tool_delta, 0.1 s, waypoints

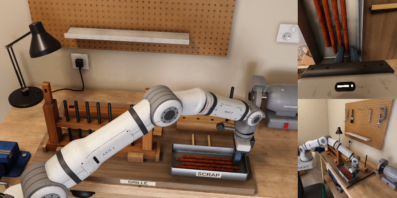R 343 953 943, -6 100 0, 10 0 100, 18. Camera 1001, 1 58 81, 100 -1 0

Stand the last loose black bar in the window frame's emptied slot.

R500500496499500500499
